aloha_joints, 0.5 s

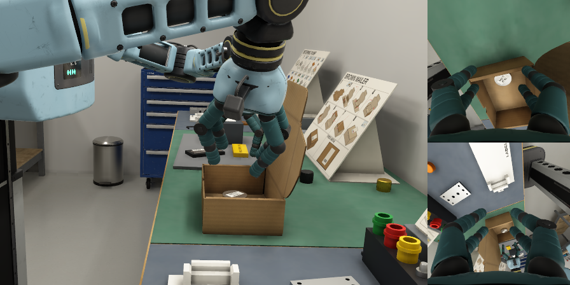R joints 77 69 -65 100 -70 97 45, 444 -275 212, -10 37 -92, -97 16 17, 39, tips 18 -28 131, 19 28 131, -19 28 131, -19 -27 132. L joints 63 49 -64 116 -104 101 53, 424 177 112, 0 -1 -100, 99 -14 0, 73, tips 19 45 131, 19 -44 131, -19 -44 131, -19 44 131. Torso joints 734. Base. Camera 458 -860 357, -8 97 -22, 99 9 4
[1.098, 0.863, -1.125, 2.020, -1.812, 1.756, 0.925, 0.65, 0.019, 0.045, 0.131, 0.019, -0.044, 0.131, -0.019, -0.044, 0.131, -0.019, 0.044, 0.131, 1.351, 1.196, -1.136, 1.745, -1.224, 1.694, 0.790, 0.35, 0.018, -0.028, 0.131, 0.019, 0.028, 0.131, -0.019, 0.028, 0.131, -0.019, -0.027, 0.132, 0.734, 0.000, 0.000, 0.000]

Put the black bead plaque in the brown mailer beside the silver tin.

[1.078, 1.047, -1.109, 2.064, -1.770, 1.706, 0.381, 0.70, 0.019, 0.047, 0.131, 0.019, -0.048, 0.131, -0.019, -0.047, 0.131, -0.019, 0.047, 0.131, 1.352, 1.195, -1.137, 1.744, -1.226, 1.694, 0.790, 0.35, 0.018, -0.028, 0.131, 0.019, 0.028, 0.131, -0.019, 0.028, 0.131, -0.019, -0.027, 0.131, 0.734, 0.000, 0.000, 0.000]
